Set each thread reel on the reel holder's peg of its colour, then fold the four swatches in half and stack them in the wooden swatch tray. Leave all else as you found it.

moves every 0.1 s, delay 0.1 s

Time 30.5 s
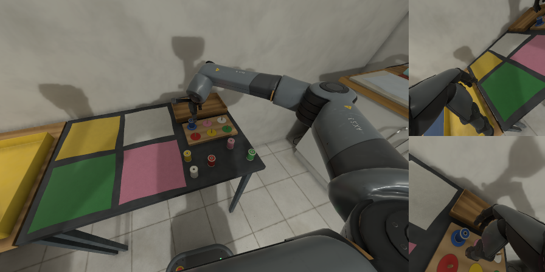C548 R489615387500600500485500599053t517512624i527582625m506582624r487540567e571553322 L364580275500600501521500402096t517513622i529394623m506393625r482393621e394590189 E488548

R532501479
R531500480
R531500481
R531500480
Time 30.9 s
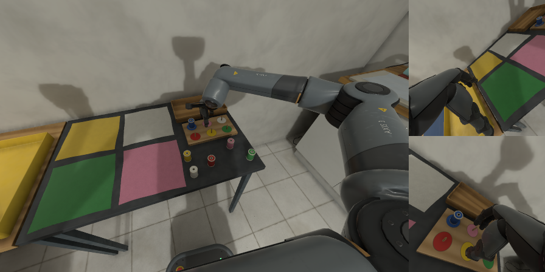C548 R503615378500600500485500599053t517512624i527582625m506582624r487540567e585550317 L364580275500600501521500402096t517513622i529394623m506393625r482393621e394590189 E488548

R532500480
R532500480
R531500480
R531500480
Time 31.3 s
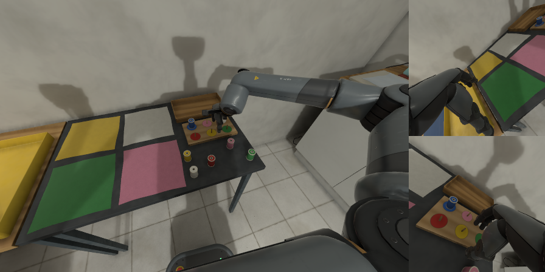C548 R516615370500600500485500599053t517512624i527582625m506582624r487540567e598547309 L364580275500600501521500402096t517513622i529394623m506393625r482393621e394590189 E488548

R530501481
R528505483
R521514487
R512523492
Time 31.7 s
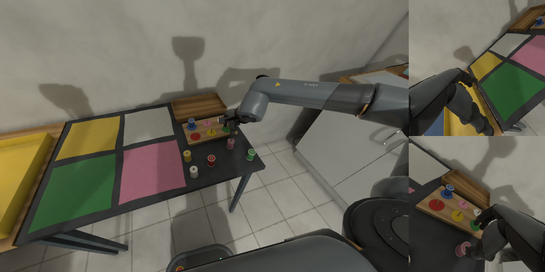C548 R529616362500600500485500599053t517512624i527582625m506582624r487540567e608543298 L364580275500600501521501402096t517513622i529394623m506393625r482393621e394590189 E488548

R505531497
R501534500
R500530500
R500521500
